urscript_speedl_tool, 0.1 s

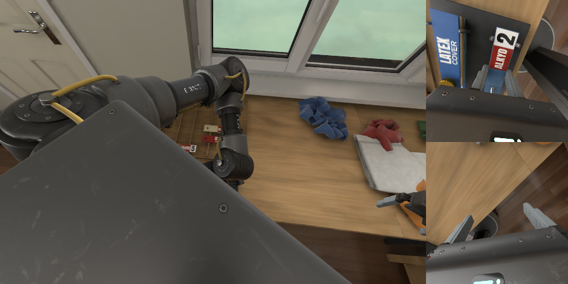R 573 564 62, 0 100 0, 77 0 -64, 110. L 2 680 158, 0 100 0, -12 0 -99, 37. Head 40 60. Camera 1459, 0 87 50, 100 0 0

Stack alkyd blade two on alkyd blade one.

speedl(in_tool([0.000, 0.000, 0.000, 0.00, 0.00, 0.00]), a=5) # right
rq_move(0) # right
speedl(in_tool([-0.002, -0.001, 0.057, 0.00, 0.00, 0.00]), a=5) # left
rq_move(191) # left
set_head([0.00, 0.00])
